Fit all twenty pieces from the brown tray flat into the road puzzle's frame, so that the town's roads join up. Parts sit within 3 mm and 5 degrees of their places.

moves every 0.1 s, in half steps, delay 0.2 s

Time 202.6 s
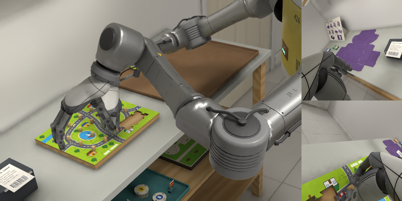C531 R448737591499600498484498401002t518539622i519565624m507548574r489544566e522689666 L446666489501600500594499535104t509510633i525388635m506387635r489387631e527641433

R503490501t499495500i499505500
R502474503500504500500t499491500i499507500m500499503r500499503
R503464518500510500500i499505500m500499505r500499504
R508466543500514500500m500500505r500499504
R512476574502516499500
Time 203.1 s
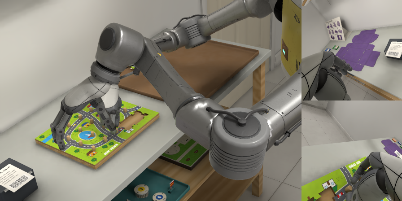C531 R448734592499600498481498402011t517532622i518572624m507547575r489544567e522688667 L446666489501600500594499535104t509510633i525388635m506387635r489387631e527641433

R513488596502518499500m499500502r500500502
R515498606500518500500
R515500609500516500500m500500501
R513498607500516500500
R513498607500518500500
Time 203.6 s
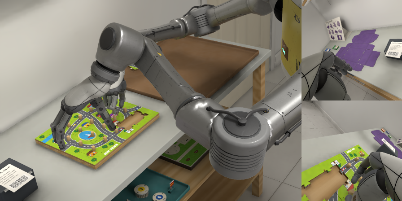C531 R451730615499600499466499406015t516529622i518573624m506547580r489543571e532684681 L446666489501600500594499535104t509510633i525388635m506387635r489387631e527641433

R513500607502518499500
R515500609502516499500
R515498606500516500500
R515498606500518500500
R513498607502518499500
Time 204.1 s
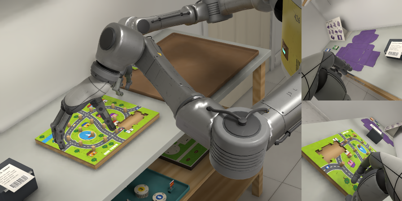C531 R454730645499600499451499413015t516529622i518573624m507547580r489543571e547679694 L446666489501600500594499535104t509510633i525388635m506387635r489387631e527641433

R513498607502516499500
R515500606502516499500
R515498606502518499500
R513496607502518499500
R515498606502516499500
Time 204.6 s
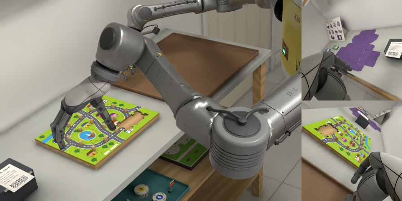C531 R457730675499600499437499422015t516529622i518573624m507547580r489543571e557672702 L446666489501600500594499535104t509510633i525388635m506387635r489387631e527641433

R515498606502516499500
R515500606500518500500
R513502596500518500500
R511508575502514499500
R507514549503510501500
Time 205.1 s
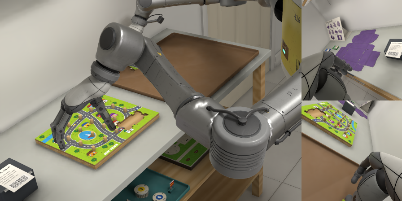C531 R461730705499600499425499433015t516529622i518573624m507547580r489543571e562668705 L446666489501600500594499535104t509510633i525388635m506387635r489387631e527641433

R505518521503506501500
R505516507
hold
hold
hold
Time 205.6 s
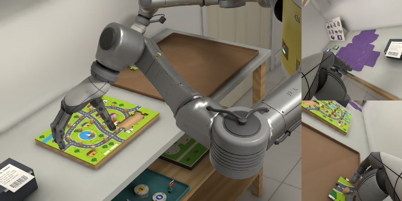C531 R462735714500600499421499438015t516529622i518573624m507547580r489543571e562670705 L446666489501600500594499535104t509510633i525388635m506387635r489387631e527641433

hold
hold
R501496497
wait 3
R502508496t500503500i500496500
R504518495t501505500i501494500
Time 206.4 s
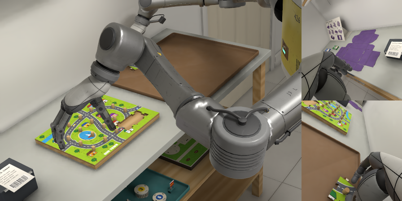C531 R462734714500600500421500438015t516529622i518573624m507547580r489543571e561670705 L446666489501600500594499535104t509510633i525388635m506387635r489387631e527641433

R502518496t501505500
R502512499t501505500i501494500
R502506499t501505500i500494500
Rt501505500i500494500
Rt501505500i501494500
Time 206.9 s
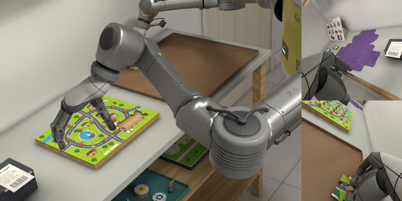C531 R462739714500600500421500438006t517534622i519566624m507547580r489543571e561672704 L446666489501600500594499535104t509510633i525388635m506387635r489387631e527641433

Rt500501499i500498498
Rt500502499i500497498m500500497r500501497
R503494498500502500500t500503499r500500497
R502482496500506500500t501504499i501496499m500500496r500500497
R502470496500512500500m500500497r500500497
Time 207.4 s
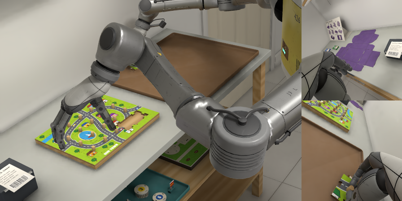C531 R462739714500600500421500438001t517537622i519562624m507547580r489544571e561672703 L446666489501600500594499535104t509510633i525388635m506387635r489387631e527641433

R502458489500520500500
R502452474501526502500
R501464441501528502500
R500480408500528500500m500500499r500501499
R498490392498528501500
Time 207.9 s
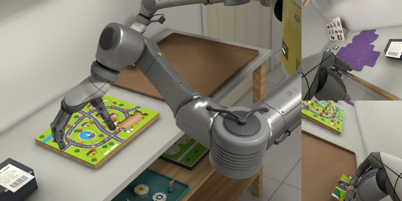C531 R462731711500600500413500451001t518538622i519562624m507547575r489544566e567667707 L446666489501600500594499535104t509510633i525388635m506387635r489387631e527641433

R497496390498530501500
R498498392498530501500
R498498392498528501500
R497498393498528501500
R497498393499530503500
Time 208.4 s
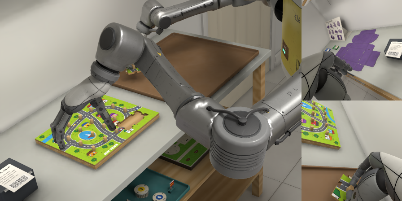C531 R461728684500600500403500476001t518538622i519562624m507547574r489545565e572671707 L446666489501600500594499535104t509510633i525388635m506387635r489387631e527641433

R497496393501530502500
R498496392500528500500
R497498390500528500500
R497498393500528500500
R497498393500528500500
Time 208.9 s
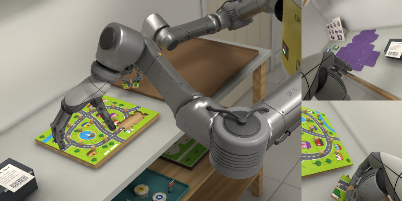C531 R459728658499600500400499501001t518538622i519562624m507547574r489545565e564690695 L446666489501600500594499535104t509510633i525388635m506387635r489387631e527641433

R498498392502528499500
R497498390502528499500
R497500393502528499500
R497502393502528499500e437530398
R497506397502528499500e442524399
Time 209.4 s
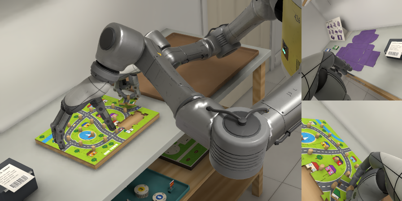C531 R458728628498600500404498528001t518538622i519562624m507547574r489545565e548705673 L446666489501600500594499535104t509510633i525388635m506387635r489387631e527641433

R498514423500526500500
R501520453500522500500
R502522479500512500500
R502520496500506500500
R501512502
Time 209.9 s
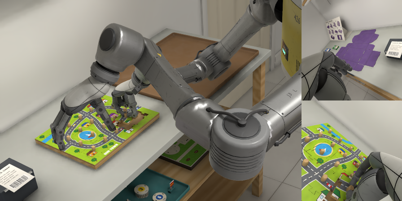C531 R457731603498600501416498554001t518538622i519562624m507547574r489545565e536713649 L446666488501600500594499535104t509510633i525388635m506387635r489387631e527641433

hold
hold
hold
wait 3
R502500503
hold
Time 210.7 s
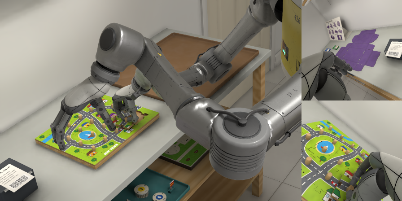C531 R457734602498600501417498556001t518538622i519562624m507547574r489545565e537714648 L446666489501600500594499535104t509510633i525388635m506387635r489387631e527641433

hold
hold
R502500503501502502500
R502500503502504503500
R502502503
hold
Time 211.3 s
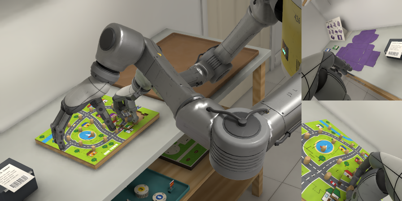C531 R457734603498600502418497557001t518538622i519562624m507547574r489545565e537714648 L446666489501600500594499535104t509510633i525388635m506387635r489387631e527641433

R503504501
R503508501501500502500
hold
hold
hold
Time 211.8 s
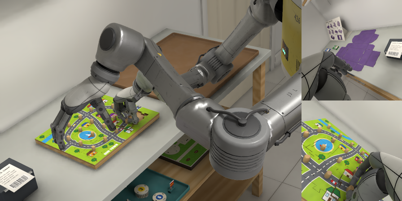C531 R457736603497600502418496557001t518538622i519562624m507547574r489545565e538714648 L446666489501600500594499535104t509510633i525388635m506387635r489387631e527641433

R500502500t500502500i500498499
R501504502t500501500i500499500
R501504502t500499500i500501500
hold
Rt500499500i500501500
R503496501t500499500i500502500
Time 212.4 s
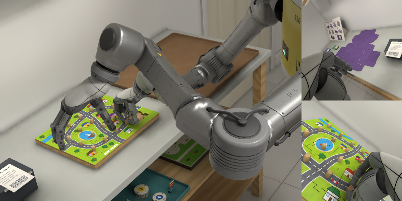C531 R457737603497600502418496557002t517537623i519563625m507547574r489545565e538714648 L446666489501600500594499535104t509510633i525388635m506387635r489387631e527641433

R503482501500504500500t499495500i499505500
R505466507499510498500t499492499i499509499m500500503r500499503
R517464527499518498500t499494500i499507499m500500504r500499504e493494500
R529472553500524500500m500500504r500499504e509498516
R541482574500526500500m500500503r500500503e546534485
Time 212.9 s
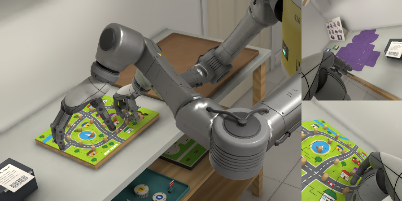C531 R458732604497600502421497562012t516530622i518570624m507547576r489544567e537714647 L446666489501600500594499535104t509510633i525388635m506387635r489387631e527641433

R550492590499528498500r500500502e578564441
R554502596501528497500e581560434
R557504597502528499500e567542453
R555504598502528499500e556528471
R553502597502528499500e544518482
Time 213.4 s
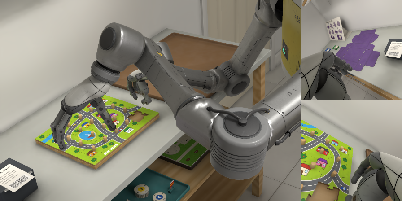C531 R470729626498600501439498579015t516529622i518572624m507547580r489544571e551724640 L446666488501600500594499535104t509510633i525388635m506387635r489387631e527641433

R554500599503528498500e538514491
R554500596502528499500e533510499
R554500596502528499500e529508504
R554500596502528499500e526504509
R554500596502528499500e525502515
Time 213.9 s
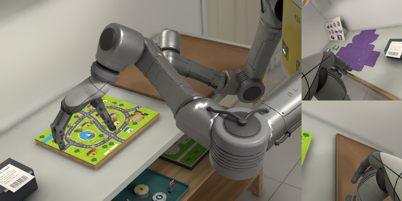C531 R484730652499600500462500592015t516529622i518572624m507547580r489544571e565729636 L446666489501600500594499535104t509510633i525388635m506387635r489387631e527641433

R553502595502526499500e518502509
R545508579502524499500e514502503
R534514559500522500500e511502505
R521520534502514499500
R510520515502506499500
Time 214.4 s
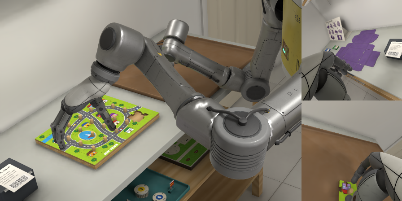C531 R496730674499600500483500598015t516529622i518572624m507547580r489544571e571731638 L446666489501600500594499535104t509510633i525388635m506387635r489387631e527641433

R503512505
R503504501
hold
hold
R503508501t501502500i500498500
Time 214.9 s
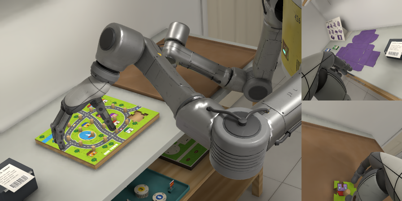C531 R499735679500600500489500599015t516529622i518572624m507547580r489544571e574731638 L446666489501600500594499535104t509510633i525388635m506387635r489387631e527641433

R504518499500502500500t501506500i500495500
R503520498
R502514499t501505500i501495500
R502508499t501506500i501495500
Rt501505500i501495500
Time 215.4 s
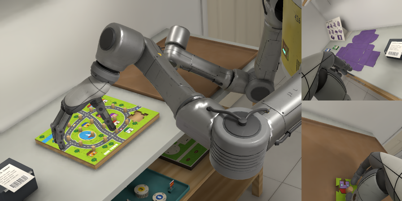C531 R499738679500600500490500600007t517534623i518568624m507547580r489544571e575732637 L446666489501600500594499535104t509510633i525388635m506387635r489387631e527641433

Rt501506500i500495500
Rt500501500i500499500
R501498502t500503498i500497498m500500499r500500499
R501496502501498502500m500500497r500500497
R503484501501490502500t501505498i501496498m500500496
R502472499500480500500t500504499r500500497
